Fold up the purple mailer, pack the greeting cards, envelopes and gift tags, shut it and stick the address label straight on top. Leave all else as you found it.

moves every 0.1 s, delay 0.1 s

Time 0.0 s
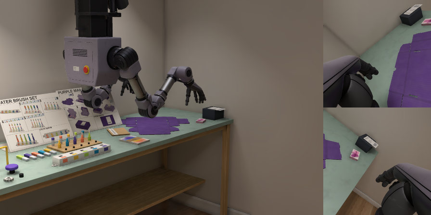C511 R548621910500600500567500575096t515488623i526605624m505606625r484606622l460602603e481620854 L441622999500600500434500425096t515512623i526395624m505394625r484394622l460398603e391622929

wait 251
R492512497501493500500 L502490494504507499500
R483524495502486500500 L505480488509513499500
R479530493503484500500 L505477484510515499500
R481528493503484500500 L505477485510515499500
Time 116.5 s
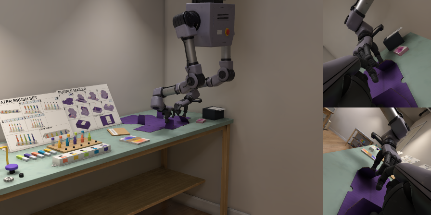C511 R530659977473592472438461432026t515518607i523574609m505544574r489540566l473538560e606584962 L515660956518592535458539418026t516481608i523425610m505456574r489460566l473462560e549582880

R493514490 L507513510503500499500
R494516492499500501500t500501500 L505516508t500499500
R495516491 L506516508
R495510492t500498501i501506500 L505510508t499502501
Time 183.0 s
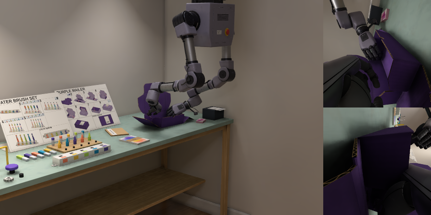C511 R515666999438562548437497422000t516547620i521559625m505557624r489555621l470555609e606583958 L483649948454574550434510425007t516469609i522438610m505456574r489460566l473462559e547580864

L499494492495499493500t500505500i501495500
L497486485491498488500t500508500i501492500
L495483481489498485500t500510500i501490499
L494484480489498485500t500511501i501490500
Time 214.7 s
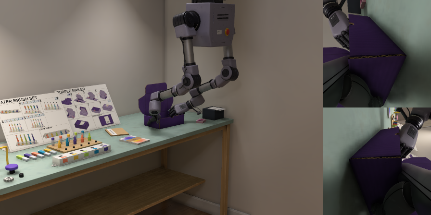C511 R521666997449569551426494433005t512539622i521557623m505559624r488560621l469561609e610580949 L480666958443567548435499424004t511462623i521444624m505443624r488441620l470442609e543583880

Rt504512496i500496499m500499500r500499500
Rt504511497
R502511500t503511497i500497499
Rt503510497i500498499m500500499
R502510500504499503500t502508498m500500499 L504504499t506476490i499510496m500505498r500501500l500501500
R502505500t501503499i500499500m500500501 L503501498t502491497i500503499m500502499
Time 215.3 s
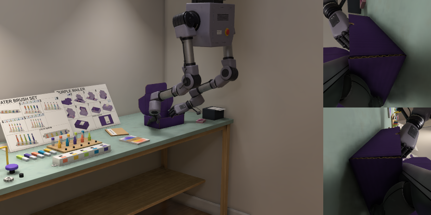C511 R521666997449569552425494434006t513537623i521557624m505559624r488560621l469561609e609580948 L480666958443567548435499424004t511462623i521444624m505443624r488441620l470442609e543583880

R502501500t500499500i500501500m500500501r500501500l500501500 L502499498t500501500i500499500m500499500r500499500l500499500
R501500500m500501500r500501500 L502499499
Rt500499500i500501500r500502500l500502500 Li500499500m500499500r500499500l500499500
Rt500498500i500501500m500502500 Lt500500499i500499500m500499500r500498500l500499500
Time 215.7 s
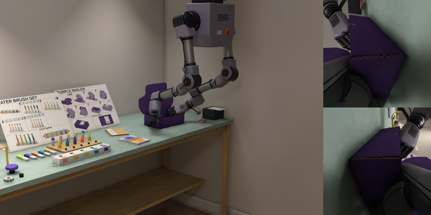C511 R521665997449568552425495433009t513536623i522559624m505560624r488561621l469561609e609581948 L481666958443567548435499424008t511465624i521443624m505442624r488441621l469441609e544583880

Rt500496500i500503500m500504500r500504500l499504500 Lt500502499i500497500m500497500r500497500l499497500
Rt500496500i500504500r500504500l499504500 Lt501508499i501492500m500493500r499493500l498493500
Rt501495501i500505501m500503501r500504500l499504500 Lt503509501i501491501m500493501r499493501l498492500
Rt501496501i500504501m500503501 Lt503506501i501494501r500496501
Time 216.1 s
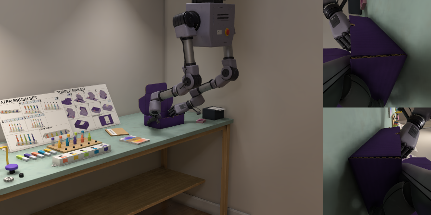C511 R521665997448567553426495433015t513532623i522561624m505563624r488564621l468565609e610580948 L481666958443566549435499424015t511468623i522439624m505438624r488437621l469438609e544583880

Rt501496501i500503501 Lt503502501i500498501
Ri500502501
Rt501498500 Lt501499500
Ri500501500
hold
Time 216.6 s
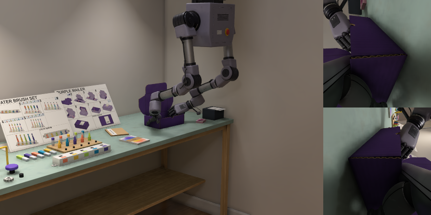C511 R521665997448567553426495433025t515527624i522566626m505566625r487567621l468567609e610580948 L481666958443566549435499424025t515473624i522433625m505433625r487433622l468432609e544583880

R501501500501499501500t500498500i500502500m500502500r500502500l500502500 L500500500501501500500t500502500i500498500m500497500r500498500l500498500
R500496503498497501500t500495500i501505500m500506500r500506500l499505500 L497494502501506497500t500506500i501494500m500494500r499494500l499494500
R498490506496495501500t500492500i501508500m500509500r499509500l498508500 L494487504501511494500t500509500i501491500m500491500r499491500l498492500
R499484505494496500500t500491500i501509500m500509500r499509500l498509500 L495483502501508493500t500509500i501492500m500492500r499492500l498492500
R503483499493498498500 L501483497499503491500
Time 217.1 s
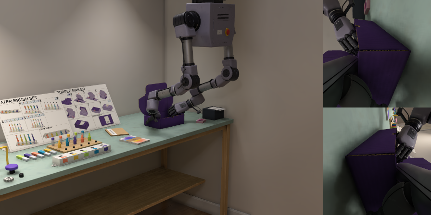C511 R520663998446568549428492431035t515522624i523571625m505572625r487572622l467572609e610581950 L480663959450568554429503430036t515479624i523428625m505428625r487427622l466426609e540584879

R508484495492499498500 L505484493498502490500r500498500
R506483496491499499500 L504483494499501491500i500499500m500499500
R508482495491500499500 L504481492499499491500
R511480494492501498500 L505480489498498491500
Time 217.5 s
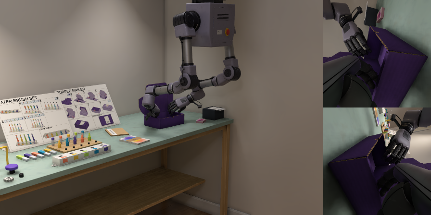C511 R522655997446575539430485430047t515516624i523577625m505578625r486578621l465578609e613580948 L481655957462575554427512432047t515484624i523423625m505423625r486422622l465422609e539583875

R512480493491502498500 L506480488497498491500
R510478496491502498500 L504481487497498492500
R506469504494502498500 L496489474496498493500
R501459511496501499500 L489496460494499494500
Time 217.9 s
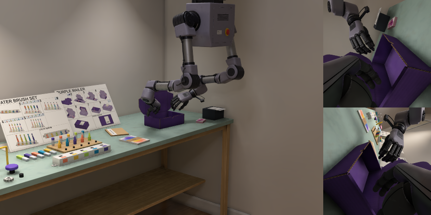C511 R527646994449581529428479434047t515516624i523577625m505578625r486578621l465578609e618578945 L484647952470582550431518430047t515484624i523423625m505422625r486422622l465422609e541582869

R498455514498501498500 L484500454492500494500
R498456518499502497500 L485500456492500494500
R495456520499503497500 L484500454492499495500
R494458522498503498500 L485501453492499495500
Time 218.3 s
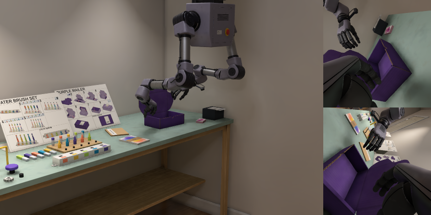C511 R528627999453584527425478437047t515516624i523577625m505578625r486578621l465578609e619578944 L478646932478589540434516427047t515484624i523423625m505422625r486422622l465422609e530577852

R491459525498504498500 L485501454492500494500
R490460527498505497500 L485500455492500494500
R488462528498506497500 L484500454492499495500
R487463529498507497500 L484501453492499495500
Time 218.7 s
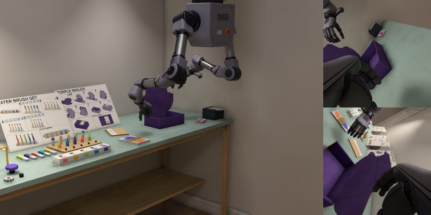C511 R525609999458586527421480442047t515516624i523577625m505578625r486578621l465578609e613581953 L472646912485595529436513425047t515484624i523423625m505422625r486422622l465422609e518567838

R487464529498507497500 L485501454492500494500
R486465530498508498500 L485500454492500494500
R487464531498509498500 L485500455492499495500
R487463530498510498500 L484501454491499495500
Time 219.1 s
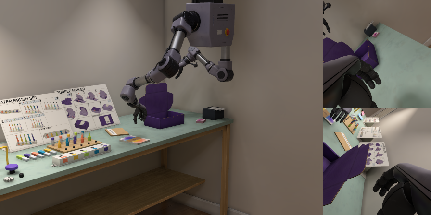C511 R519593999464589529414481452047t515516624i523577625m505578625r486578621l465578609e603584967 L465646891493598517437509423047t515484624i523423625m505422625r486422622l465422609e507557829

R488463530498511498500 L484501454491500494500
R489463529498512499500 L486500457493500494500
R491463528498513500500 L492500475496500497500
R492461527498514501500 L498501491
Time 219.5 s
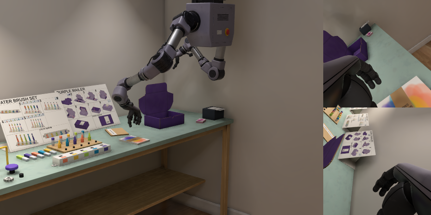C511 R514577999472591531407482468047t515516624i523577625m505578625r486578621l465578609e591583983 L459646871501600505438505421047t515484624i523423625m505422625r486422622l465422609e500551827

R495459526497515501500 L500501500499500500500
R496458524497515502500
R498458522497515503500
R500460520496515503500
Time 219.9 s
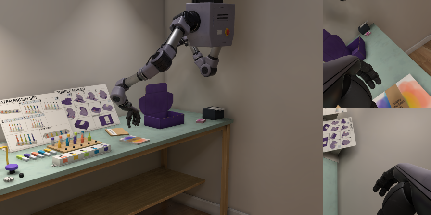C511 R512559999477592532403479490047t515516624i523577625m505578625r486578621l465578609e579578996 L458647868502600503439504421047t515484624i523423625m505422625r486422622l465422609e499550827

R501475512498510502500
R500492504
R500500499500500500500
hold
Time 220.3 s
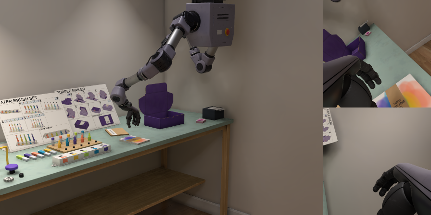C511 R512548999479592532403476505047t515516624i523577625m505578625r486578621l465578609e573574999 L458647868502600503439504421047t515484624i523423625m505422625r486422622l465422609e499551827

hold
R500501500
hold
L499499501
L499499502
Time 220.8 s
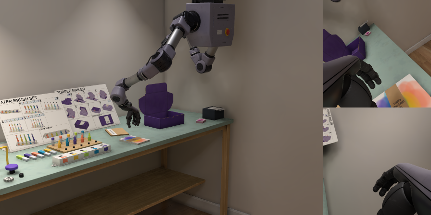C511 R512548999478592532403476505047t515516624i523577625m505578625r486578621l465578609e573574999 L458647868502600503438504421047t515484624i523423625m505422625r486422622l465422609e499551827

hold
hold
hold
Li500498500
Lt500510502i501486499m500493500r500497500
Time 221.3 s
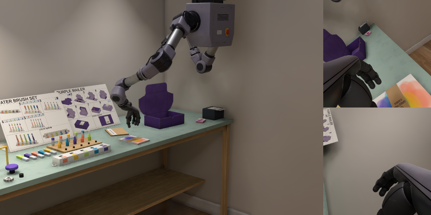C511 R512548999478592532403476505047t515516624i523577625m505578625r486578621l465578609e573574999 L458646869502600503439504421047t515484624i523422625m505422625r486422622l465422609e499551827

Lt500529499i503471495m500475497r499485499l498492499
Lt500544489i505456484m500458489r497465493l496482495
Lt501540483i504461481m500457482r496456485l493467485
Lt501525485i503475485m500473486r496462482l492466478
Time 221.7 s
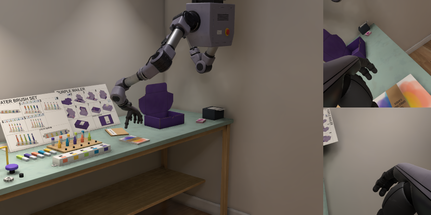C511 R512548999479592532403476505047t515516624i523577625m505578625r486578621l465578609e573574999 L458646869502600503438504421096t515520620i527384616m505389619r484397618l462408606e499551827

Lm500485490r498479487
Lr499491493
L499500500i500500499l499495495
Lt500503495
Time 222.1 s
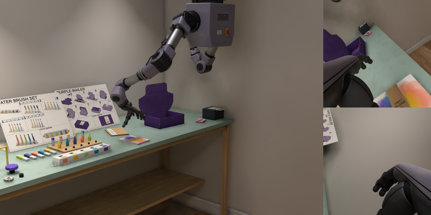C511 R512548999478592532403476505047t515516624i523577625m505578625r486578621l465578609e573574999 L458646869502600503438504421096t516536609i529367605m505367606r481367602l456379586e499551827

L500500500t500501498l499497496
hold
L501506499t500498501i500503503m500504503r500504504l501503504
L502518499t500494504i499507507m500508507r501507507l501506507
L505526499500499500500t499493507i499509509m500510509r501510509
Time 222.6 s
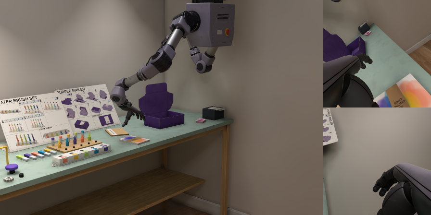C511 R512548999478592532403476505047t515516624i523577625m505578625r486578621l465578609e573574999 L458647868502600503438504421096t516537607i529369605m505367606r481367603l456377585e499552828

L505527499t499495505i499510509m500510509r501506505l501505505
L503528498t500496504i499505504m500505504r501506505l501504504
L501532500t500496503i500503501m500501500r501505503
L500529501t500492505i500504502m500502500
